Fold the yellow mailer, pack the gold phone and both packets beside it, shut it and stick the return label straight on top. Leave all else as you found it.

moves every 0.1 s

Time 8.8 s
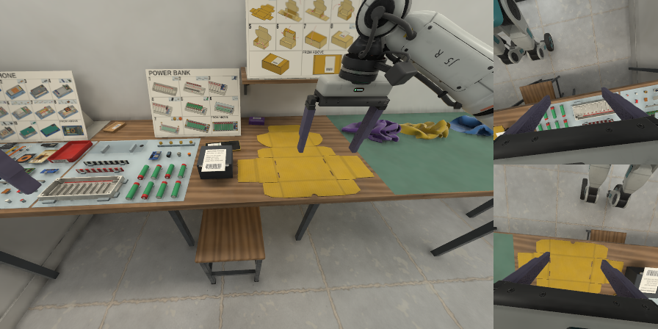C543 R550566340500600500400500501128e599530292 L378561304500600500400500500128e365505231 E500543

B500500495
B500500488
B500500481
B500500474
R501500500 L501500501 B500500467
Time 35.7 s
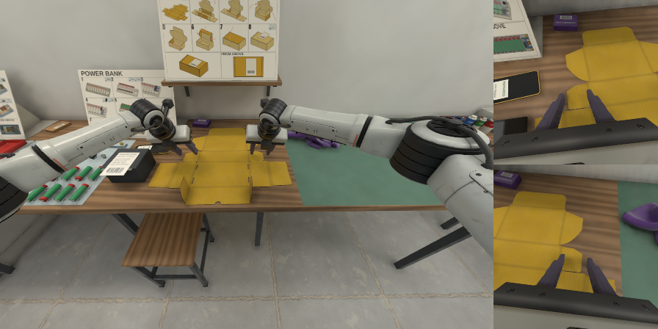C543 R511606388494587550600507500055e570539304 L437606388506586550600493500055e393550291 E500543

hold
hold
R499510502 L500509501
R497518503500499500500 L500518501500499500500
R495514503 L503515501
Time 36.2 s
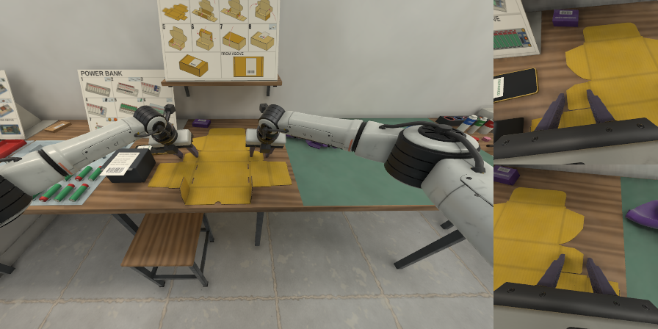C543 R511610389494586550600507500055e569541304 L437610388505586550600493501056e393552291 E500543

R493504501 L506504501
R491504500 L508504501
R491503500 L511503501
R491502500 L510502501
R493501500 L506501501
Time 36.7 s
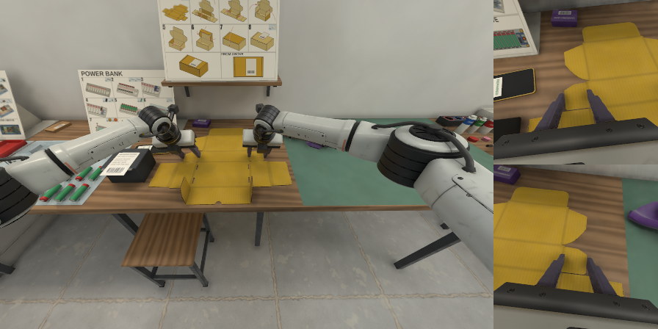C543 R509610389495586550600505500056e566541305 L439610388503586550600495502056e395552292 E500543

R493497500 L506497501
R493493500 L507493501
R493487500 L508487500
R492485499 L509484500
R490485499500499503500 L511485500
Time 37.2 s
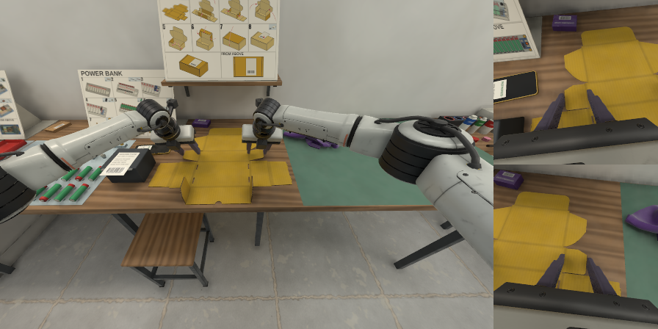C543 R508605389495587550600506500056e566539305 L440605388504587550600495502057e395550292 E500543

R488486499500499504500 L512486500500501496500
R488487499500499505500 L513487500500501495500
R490491498500499505500 L511491500500501495500
R501502499500499502500 L499501500500501498500
R512512499500499498500 L488512500500501502500
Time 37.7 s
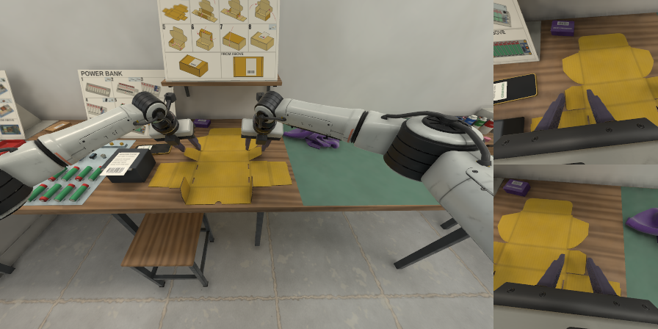C543 R507602389492586550600509501055e567537305 L440602388506586550600492501055e395549292 E500543

R512520500 L488521500
R506522500500500499500 L494522500
R502515500 L498514500
hold
R500500500 L500500500
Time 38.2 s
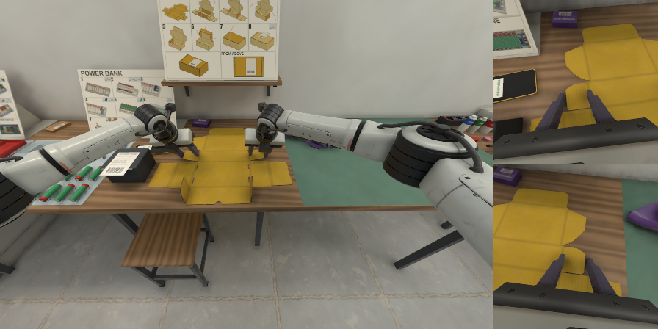C543 R510609389493586550600507501055e568541304 L438609388506586550600493501055e394552291 E500543

hold
hold
hold
R499503500 L501502500
R498505500 L502505500
R496502500 L504503500
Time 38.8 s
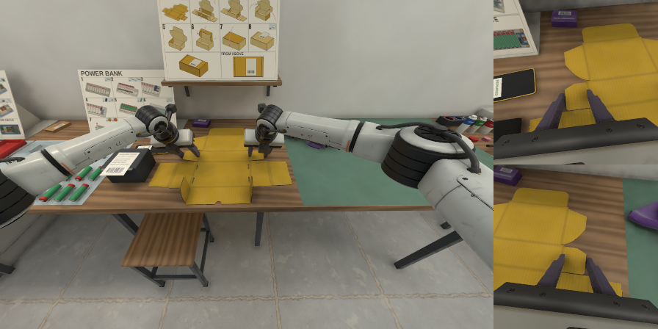C543 R509610389494586550600507501055e568542304 L438610388506586550600493501055e394552291 E500543

R494498500 L505499500
R493491500 L507491500
R492482500500500502500 L509482500500500499500
R488478499500500505500 L513478500501500495500
R484480499500500507500 L516480500501501492500
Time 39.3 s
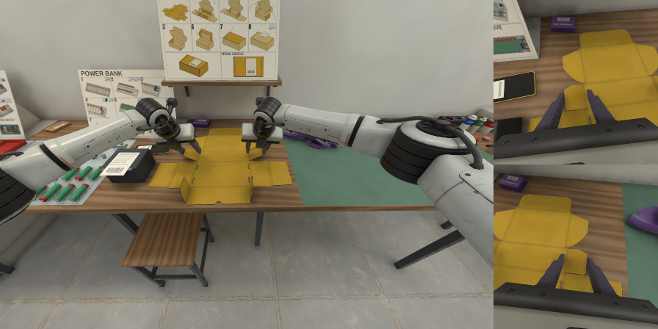C543 R506604389492586550600509500055e567539305 L441604388507586551600491502056e395550292 E500543

R480483499500499509500 L520483500500501491500
R476486499500499510500 L523486501500501491500
R476490500500500510500 L525490501500500491500
R475494500500500510500 L525494500500500490500
R476500500500500510500 L524499500500500489500
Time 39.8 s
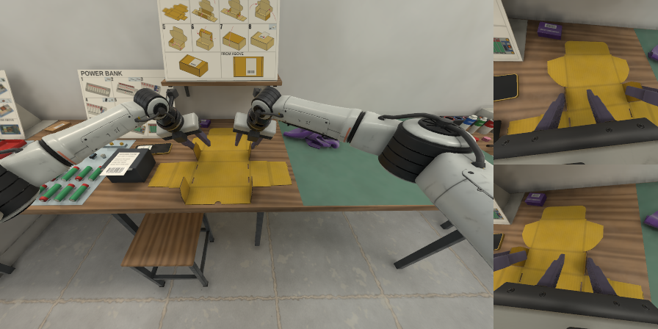C543 R494597389477584550596526501055e565539305 L453597388521584550597474501056e396550293 E500543

R477504500500500510500 L523504501500500490500
R480510500500500508500 L520510501500500493500
R482515500500500505500 L518515500500500495500
R487519500 L513519500
R491519500 L508520500
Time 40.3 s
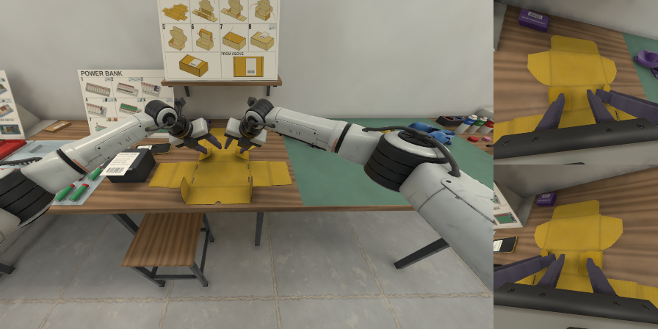C543 R484603389467580550593538500055e561545305 L464603388531581550593463501055e399555293 E500543

R496512500 L504513500
R499502500 L501502500
R504491499 L496491500
R510480500 L490480499500501500500
R518478501500500496500 L482478500500500503500
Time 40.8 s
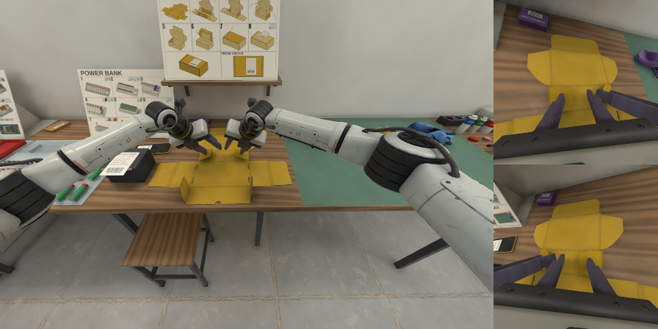C543 R485601389467580550593537500055e563544304 L462601388531580550593463501055e398554293 E500543

R521485500500500492471 L479485500500500508470
R522499500500500487500 L478499500500500514500
R523511500500500482500 L478511499500500518500
R521517500500500479500 L479517499500500520500
R520516500500500480474 L480516499499500520460
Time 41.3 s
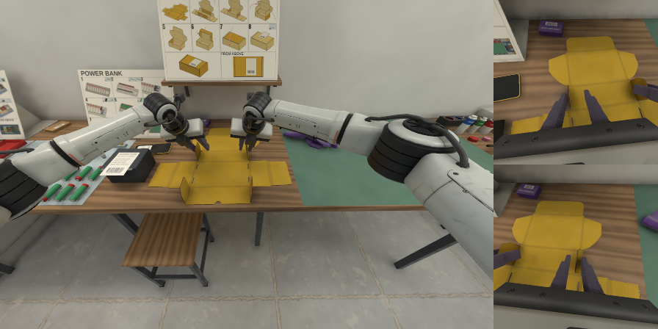C543 R497602389490586550599511501026e560539305 L450602388509586551599489501032e399550295 E500543

R512509500500500488500 L488509500499500512468
R504503500 L496502500500500504500
hold
hold
hold
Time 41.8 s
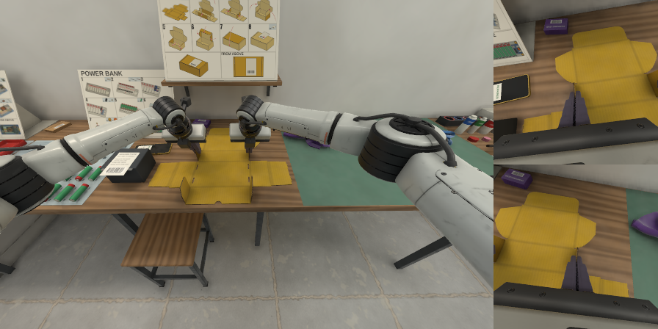C543 R500604389499586550600500501002e556538305 L447604388499587550600500501002e401549296 E500543

R513503500e510497501 L512501500
R525503500 L524502501e515497508
R531503501 L530501501
R530503501 L529502501
R529503501 L528501501
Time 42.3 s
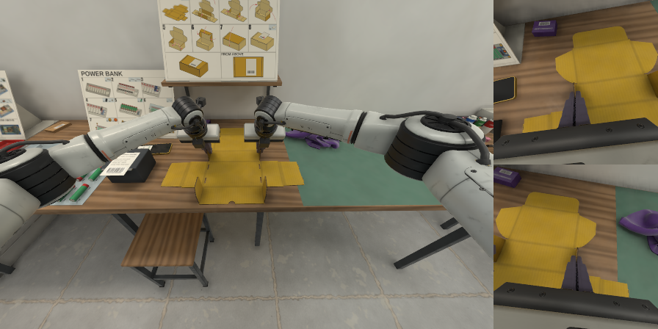C543 R513604389499586550600501501002e567537305 L460604388499587550600501501002e408549300 E500543

R529503501 L528502501
R530503501 L528502501
R528503501500500499532 L526502501500500500532
R518503501 L517501501
hold
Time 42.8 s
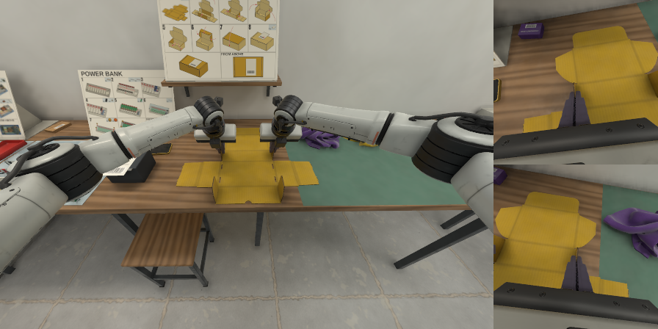C543 R524604389499586550600500501002e578537303 L472604388498587550600501501002e419548303 E500543

hold
hold
hold
R501496499 L499496499
R504480494500500501500 L496481494500500499500
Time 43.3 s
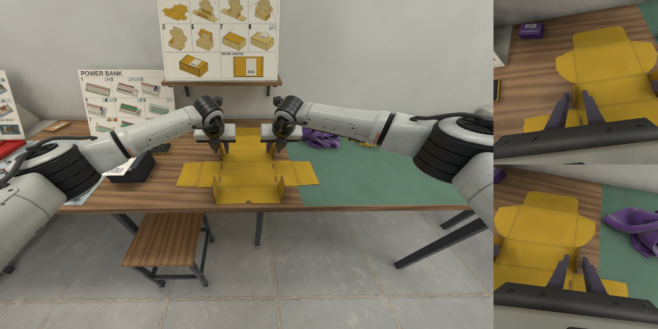C543 R525603388500587550600500501034e578537302 L472603388499587550600501501034e418548302 E500543

R510465488500500502500 L491466488500500498500
R520468480500500502500 L480468480500500498500
R531481475499500502540 L470481474500500498540
R537494474499500502540 L463493472500500498540
R539502473499500502540 L461502472499500498540
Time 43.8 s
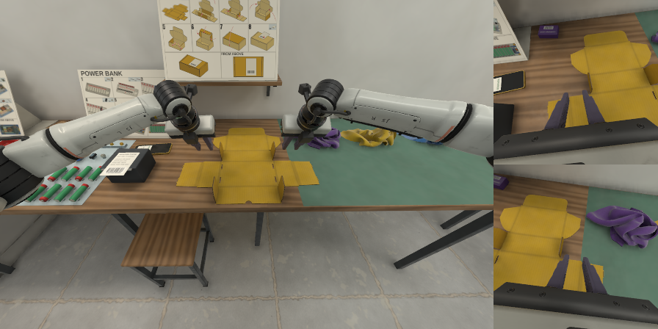C543 R540592376496586550600504501034e597531294 L457592375503586551600496501034e400545296 E500543

R539509474499500502540 L462510473499500498540
R537516476499500502540 L464517475499500499540
R529529483499500502521e525511479 L472529483499500499521
R519537492e513511488 L481536492500500498500
R509527497 L490526497
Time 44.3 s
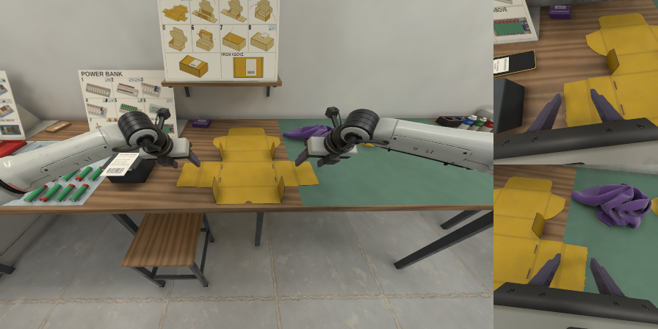C543 R555605367494587550600507501076e613535282 L442605366505586550600493501074e383550282 E500543

hold
hold
hold
L500501500
hold
hold
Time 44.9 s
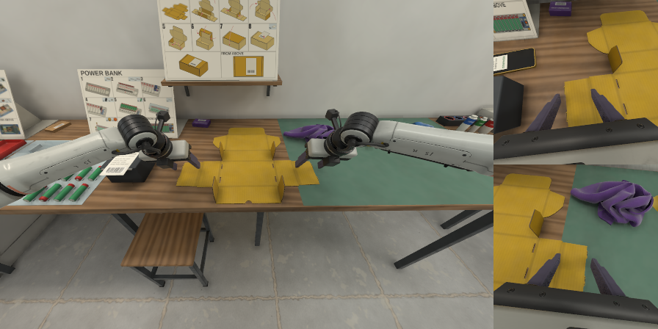C543 R555605367494587550600507501076e613536281 L442605366505586551600493501076e382551282 E500543

R500511500 L500511500
R498520500 L501520501
R495515500 L504515501
R493505500 L507504501
R491504500500500501500 L510504500
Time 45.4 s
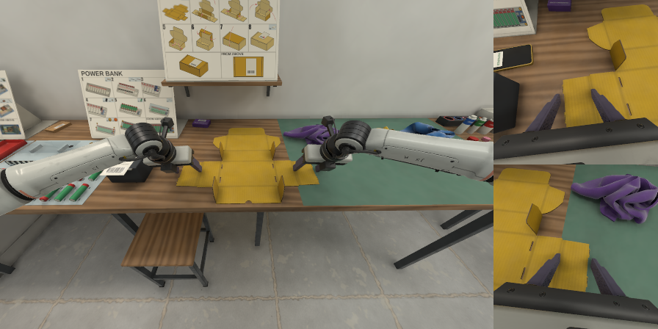C543 R554610367495586550600506500077e612538283 L442610367504586551600494502077e383553283 E500543

R489503500 L511503500499501499500
R491502500500500501500 L510502500499501499500
R494500500500500499500 L506500501500501501500
R495498500500499495500 L506498501500501504500
R494495500500499492500 L506495500500501508500
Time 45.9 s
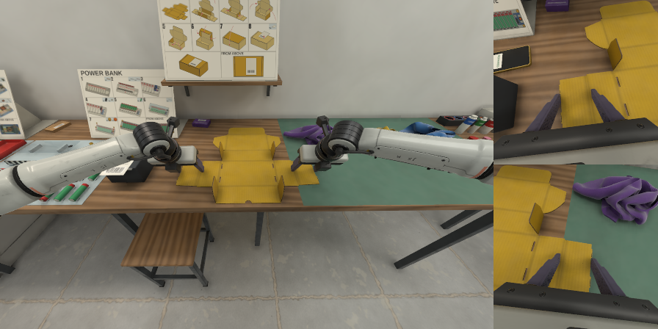C543 R553609367500586550600500500077e609538285 L444610366499586550600500502077e386553285 E500543

R493494500500499490500 L507494500500501510500e516492515
R492492500500499489500 L508492500500501511500
R490488500500499492500 L510489500500501508500
R489486499500499496500 L512486500500501504500
R487485499500499501500 L513485500500501499500
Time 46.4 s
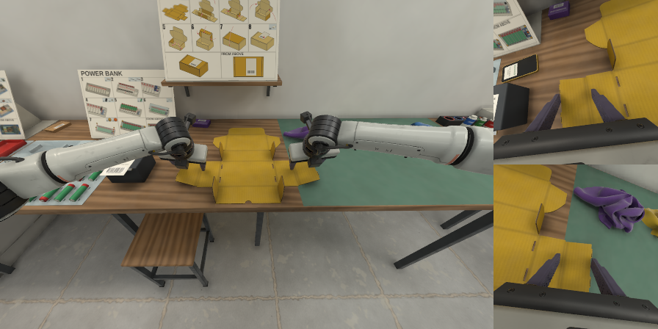C543 R551605367516585550598482499077e601534291 L446605366483585550598519502077e394549292 E500543

R486486500500499505500 L514486500500501495500
R485487500500499508500 L515487499500502491500
R487490500500499510500 L513490499500502489500
R505502500500498511500 L496502499499501489500
R522514500500499511500 L478514499499501489500
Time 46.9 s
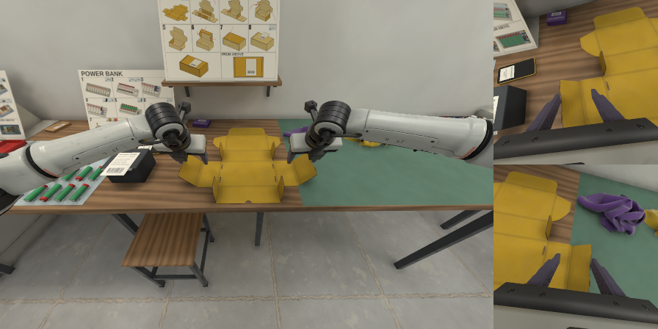C543 R549599367505586550600494500076e605534289 L448600366494586550600506501076e391548290 E500543

R523517500500500511500 L478517500500500489500
R513513500500500510500 L486513500501500491500
R506508500 L494507500501500495500
hold
hold
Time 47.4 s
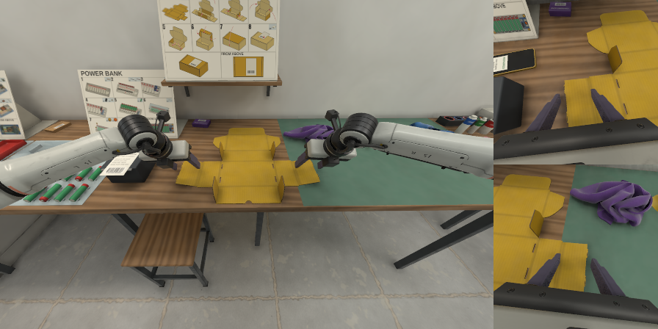C543 R555605367494586550600507500076e613538281 L442605366505586551600494501076e382551282 E500543

hold
R500510500e499500501 L501511500
R499519500 L502519501
R496514501 L504515501
R492505500 L507505501
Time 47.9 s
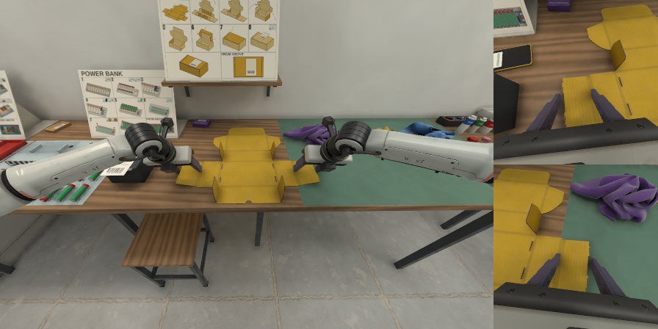C543 R555610367495586550600506500076e612539283 L442610367504586551600494501077e383553282 E500543

R490502501500499501500 L510502500
R489501501 L512501500499501499500
R491497501 L509497500
R493491500 L506492501
R491484500 L509484500
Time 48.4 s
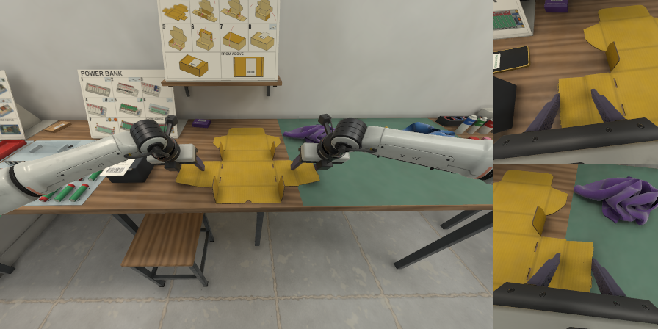C543 R552607367495586550600506500077e611538284 L445608367504586550600495501077e385553284 E500543

R489479500 L511478500
R485473500 L515472500
R481466500500500502500 L518467500500500498500
R477463500500500505500 L523463500500500495500e508485510
R471462500500500508500e493485505 L529462500500501492500e509485510
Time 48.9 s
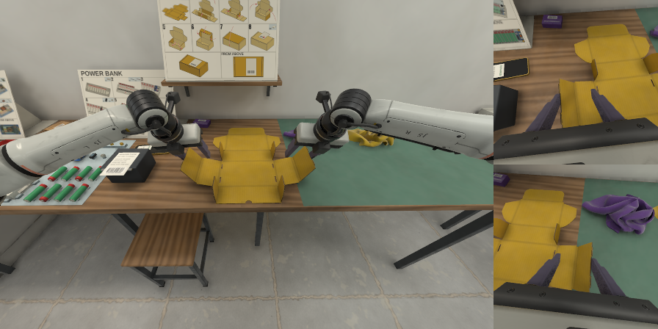C543 R542591367491586550599511500076e608533286 L454591366508586550599490501076e389547288 E500543

R466464500500500511500e493488505 L535464501500501489500
R460468500500499513500e492493506 L539468500500500487500
R456476499500499514500e489496508 L544475500501500486500
R459484500500500512500 L541484500501500488500
R495497500500500501500 L505497501500500499500
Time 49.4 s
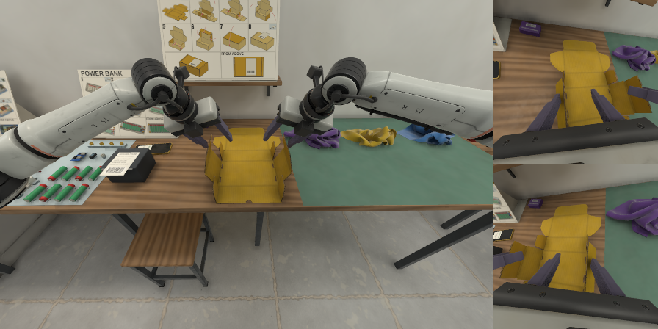C543 R522577367473582550595531500076e602529290 L475577366526582550595470501076e396544294 E500543

R535509501500500489500 L465509501500500511500
R552519501500500485500 L449519500500500515500
R547522501500500486500 L453523499500501513500
R529516500500500492500 L471516499500500508500
hold
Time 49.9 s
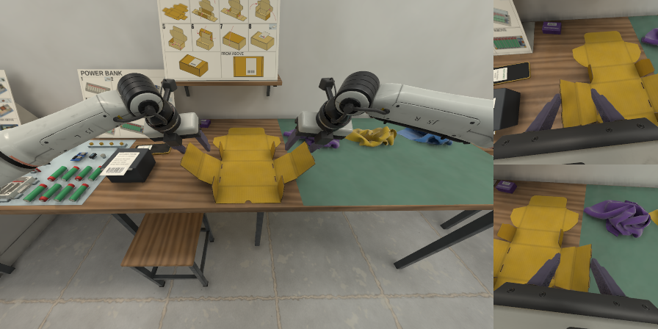C543 R543585367490586550599511500076e608530286 L454586366509586551599489501076e389544289 E500543

L499500500
hold
R500498500 L500497501500501500500
R500485499501497499500 L502483501500503501500
R498473497502493498500 L505469501501507502500
